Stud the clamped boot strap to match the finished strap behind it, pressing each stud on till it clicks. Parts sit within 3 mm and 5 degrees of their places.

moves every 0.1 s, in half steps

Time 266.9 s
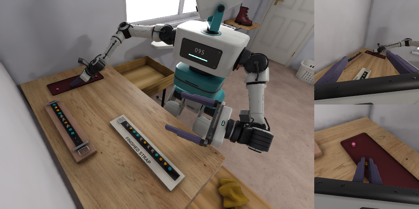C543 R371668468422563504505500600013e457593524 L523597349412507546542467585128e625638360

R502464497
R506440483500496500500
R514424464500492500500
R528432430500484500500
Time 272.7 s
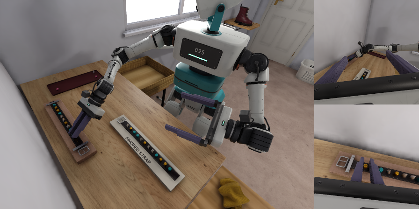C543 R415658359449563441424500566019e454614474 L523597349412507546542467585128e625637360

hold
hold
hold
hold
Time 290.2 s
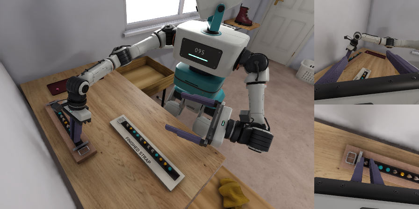C543 R420659354481595475421500561018e463598440 L523597349412507546542467585128e625638360

R500500500
R499500502499502502482
hold
R500502500500500500500
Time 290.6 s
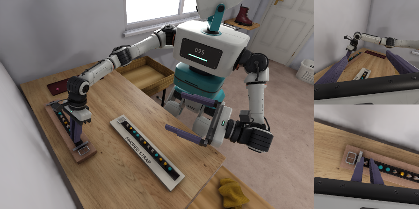C543 R420659354480595475422500562018e463598440 L523597349412507546542467585128e625638360

hold
hold
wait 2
R500504500
R499512502501500498500
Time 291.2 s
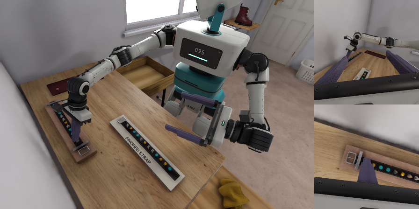C543 R420659354480595475421500562000e463598440 L523597349412507546542467585128e625638360

R500520504504500498500
R501530506505500496500
R502538508
R501546510507502497500
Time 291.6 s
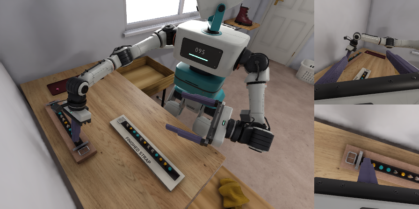C543 R420659354481595475421501562000e464598439 L523597349412507546542468585128e625637360

R500548512
hold
hold
R501546510
R501540510505500496500
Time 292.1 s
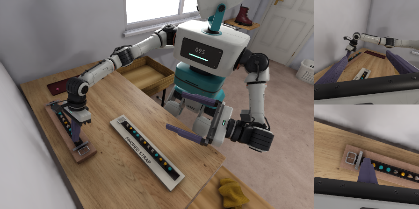C543 R420659354481595475422500562000e465597438 L524597349412507546542468585128e625638360

R500530507504500498500
R500516504500500500500
R499502502499500502500
R500488500
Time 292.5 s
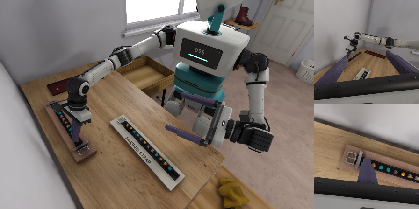C543 R420659354480595475422500562000e463598440 L523597349412507546542467585128e625638360

R500470500500500500540
R506444506495500504540
R509430515491500506540
R516438524486500510540
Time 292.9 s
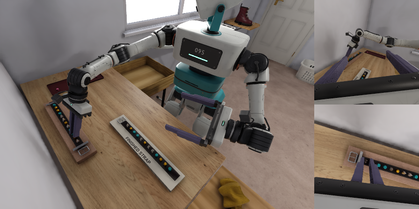C543 R421650355478594472422500562017e459597446 L523597349412507546542467585128e625638360

R524452529481500514533
R529458537480500516500
R533454542477500518500
R536454544475500520500
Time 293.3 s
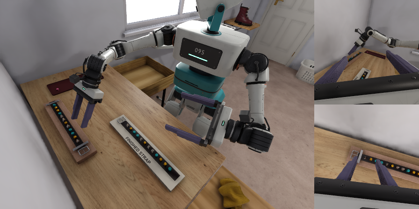C543 R427637364466584457422500562060e451601465 L523597349412507546542467585128e625638360

R535456541477500518500e483502582
R530462535479500515500
R520472525484500511500
R512484515491500506500
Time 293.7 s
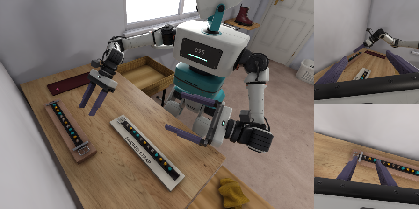C543 R433629371457572445422500562060e449601480 L523597349412507546542467585128e625637360

hold
hold
hold
hold
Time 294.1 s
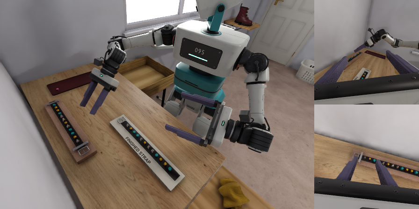C543 R434628373455570444422500562060e449601481 L523597349412507546542467585128e625637360

hold
hold
hold
hold
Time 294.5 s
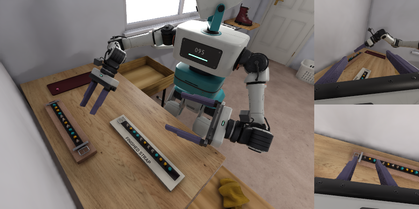C543 R434628372456570444422500562060e449601481 L523597349412507546542467585128e625637360

hold
hold
hold
hold
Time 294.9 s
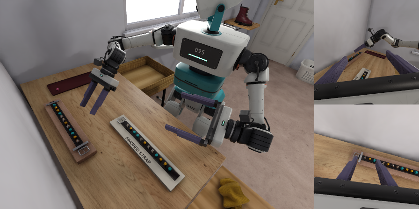C543 R434628372456570444422500562060e449601481 L523597349412507546542467585128e625637360

done
